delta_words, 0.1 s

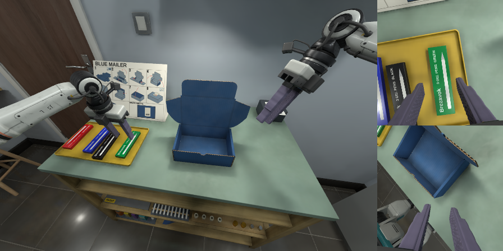R 249 280 343, -41 90 -13, 82 43 38, 36. L -282 427 410, 4 99 16, 98 -1 -18, 60. Base. Head 10 42. Camera 1320, 0 67 74, 100 0 0

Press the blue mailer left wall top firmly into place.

R left 3 up 17 away 14 tipnear 14 cw 21 tipleft 1 L left 1 down 1 tipaway 0 B500500500
